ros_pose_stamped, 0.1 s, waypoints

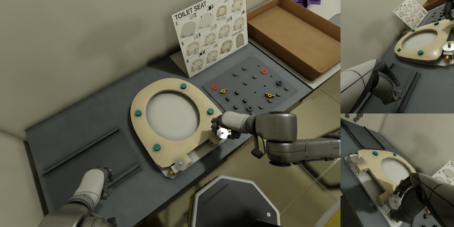R 392 -57 69, 3 -1 -100, 94 33 2, 38, tips 14 23 134, 26 76 135, 8 77 136, -11 46 60. L 463 384 105, 0 0 -100, -87 50 0, 5, tips 16 -35 135, 17 -65 135, 7 -47 81, -11 -43 71. Base. Camera 295 226 711, 40 -22 -89, -56 -83 -4
right_pose: {position: {x: 0.3923, y: -0.0569, z: 0.0686}, orientation: {x: 0.579, y: 0.815, z: 0.003, w: 0.016}}
right_gripper: {position: 0.0378}
right_thumb: {thumb_x: 0.0140, thumb_y: 0.0227, thumb_z: 0.1339}
right_index: {index_x: 0.0256, index_y: 0.0764, index_z: 0.1352}
right_middle: {middle_x: 0.0076, middle_y: 0.0770, middle_z: 0.1357}
right_ring: {ring_x: -0.0113, ring_y: 0.0463, ring_z: 0.0601}
left_pose: {position: {x: 0.4633, y: 0.3841, z: 0.1054}, orientation: {x: 0.499, y: -0.867, z: 0.000, w: 0.001}}
left_gripper: {position: 0.0049}
left_thumb: {thumb_x: 0.0160, thumb_y: -0.0352, thumb_z: 0.1347}
left_index: {index_x: 0.0169, index_y: -0.0655, index_z: 0.1350}
left_middle: {middle_x: 0.0070, middle_y: -0.0471, middle_z: 0.0805}
left_ring: {ring_x: -0.0107, ring_y: -0.0435, ring_z: 0.0713}
base: {forward: 0.0000, left: 0.0000, turn_left: 0.000}

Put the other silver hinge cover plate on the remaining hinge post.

right_pose: {position: {x: 0.3923, y: -0.0570, z: 0.0545}, orientation: {x: 0.579, y: 0.815, z: 0.003, w: 0.016}}
right_gripper: {position: 0.0219}
right_thumb: {thumb_x: 0.0130, thumb_y: 0.0320, thumb_z: 0.1322}
right_index: {index_x: 0.0248, index_y: 0.0724, index_z: 0.1344}
right_middle: {middle_x: 0.0075, middle_y: 0.0712, middle_z: 0.1336}
right_ring: {ring_x: -0.0113, ring_y: 0.0461, ring_z: 0.0606}
left_pose: {position: {x: 0.4635, y: 0.3838, z: 0.1057}, orientation: {x: 0.501, y: -0.865, z: 0.000, w: 0.000}}
left_gripper: {position: 0.0051}
left_thumb: {thumb_x: 0.0161, thumb_y: -0.0343, thumb_z: 0.1344}
left_index: {index_x: 0.0167, index_y: -0.0655, index_z: 0.1351}
left_middle: {middle_x: 0.0069, middle_y: -0.0470, middle_z: 0.0807}
left_ring: {ring_x: -0.0107, ring_y: -0.0437, ring_z: 0.0706}
base: {forward: 0.0002, left: 0.0001, turn_left: -0.001}
